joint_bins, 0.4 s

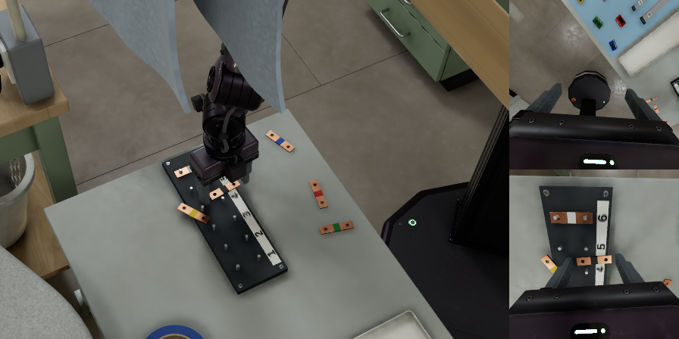R joints -28 115 -25 97 -33 16 56, 321 -559 25, -1 0 -100, -78 63 1, 73. L joints 122 3 -109 74 -84 35 158, 512 -16 309, 0 0 -100, 0 -100 0, 110. Torso joints 738. Camera 1119 -309 1278, -56 -14 -82, -28 96 3

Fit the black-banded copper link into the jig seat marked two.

129 128 127 129 129 127 128 61 128 128 128 128 128 128 128 255 128
